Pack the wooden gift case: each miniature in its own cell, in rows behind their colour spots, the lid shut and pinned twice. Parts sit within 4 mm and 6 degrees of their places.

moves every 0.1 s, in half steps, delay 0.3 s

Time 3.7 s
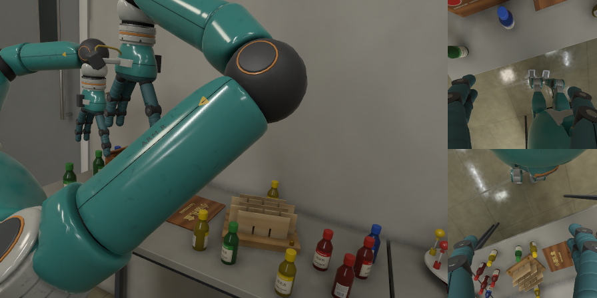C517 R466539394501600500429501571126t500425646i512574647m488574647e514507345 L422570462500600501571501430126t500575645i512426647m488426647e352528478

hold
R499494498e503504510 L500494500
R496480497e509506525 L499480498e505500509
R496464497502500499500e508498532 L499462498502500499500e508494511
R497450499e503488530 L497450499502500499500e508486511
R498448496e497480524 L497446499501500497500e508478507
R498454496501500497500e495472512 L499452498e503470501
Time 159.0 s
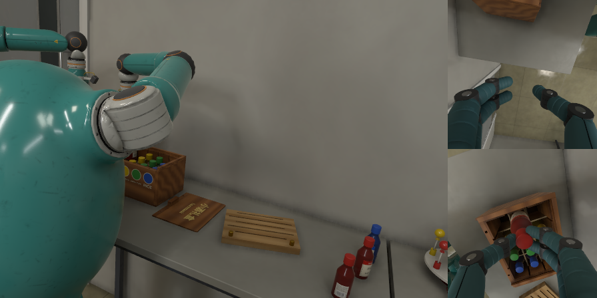C517 R427583540506600506564491577010t500486645i512513647m488514647e473518482 L375567545500600500469500405028t500523645i512478647m488478646e309516512

R500558500
R500540500
R500528500
R500516500
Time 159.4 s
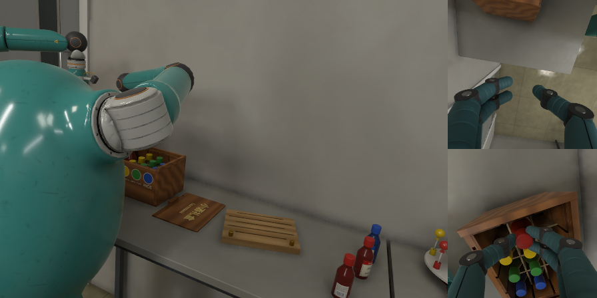C517 R426598540506600506564492577010t500486645i512513647m488514647e473524483 L375567545500600500469500405028t500523645i512478647m488478646e309516512

hold
hold
Rt500512495i500491497m500490496
Rt500504499i500497499m500496499
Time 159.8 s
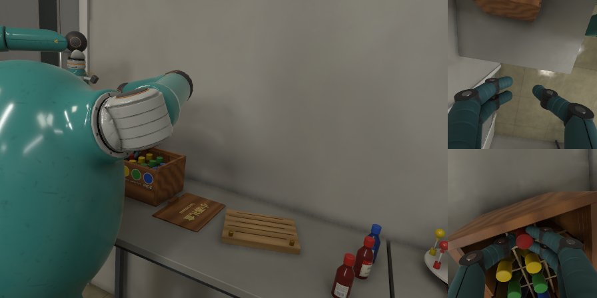C517 R426604540506600506564491577010t500486645i512513647m488514647e472529484 L375567545500600500469500405028t500523645i512478647m488478646e309516512

Rt500499500i500501500m500501500
Rt500498500i500502500m500502500
Rt500497500i500503500m500503500
hold
Ri500502500m500502500
hold
R500496500
R500480500
R503460497t500497500i500504500m500503500
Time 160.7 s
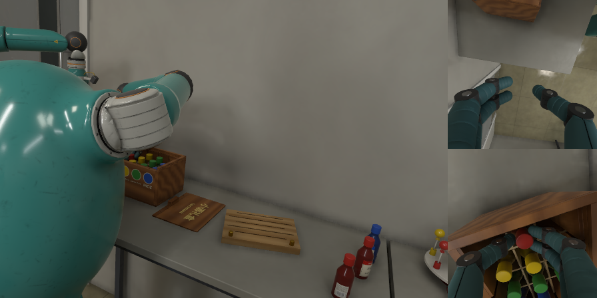C517 R427604540506600506564491577018t500482646i512517647m488517647e472529484 L375567545500600500469500405028t500523645i512478647m488478646e309516512

R523440484498500501500t500496500i500505500m500504500e531454492
R543434468496500501500t500496500e559444482
R566450451497500503500t500497500e586452475
R579474439495500505500e603466466
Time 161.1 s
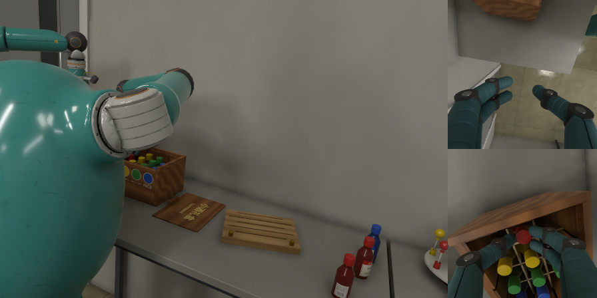C517 R427600540506600506564491577019t500481646i512518647m488518647e473526483 L375567545500600500469500405028t500523645i512478647m488478646e309516512

R588490435495500505500
R588498433495500503500
R588500433495500503500
R588500433493500504500
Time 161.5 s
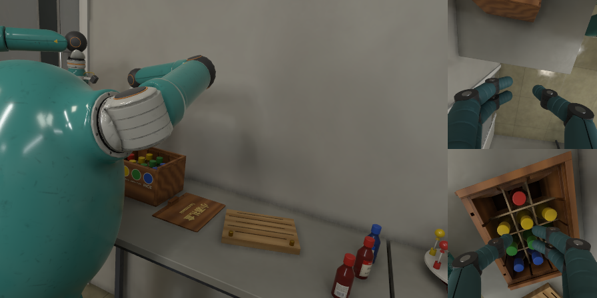C517 R439590530504600504564494577027t500477646i512522647m488522647e490516478 L375567545500600500469500405028t500523645i512478647m488478646e309516512

R590500434e582488437
R590500433494500502500e577488432
R588498433493500504500e573494426
R588500433493500504500e570500421
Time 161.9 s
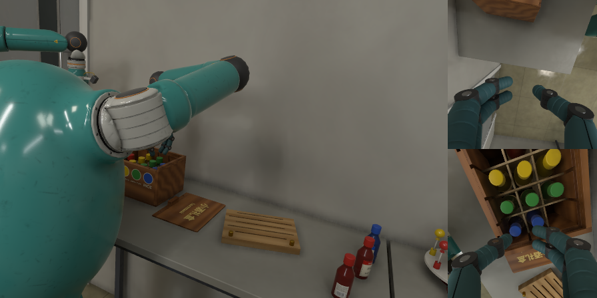C517 R458589515501600501564499577028t500477646i512522647m488522647e512514467 L375567545500600500469500405028t500523645i512478647m488478646e309516512

R590500434495500503500e564498415
R590502433495500503500e557500410
R590500433495500503500
R590500433495500503500
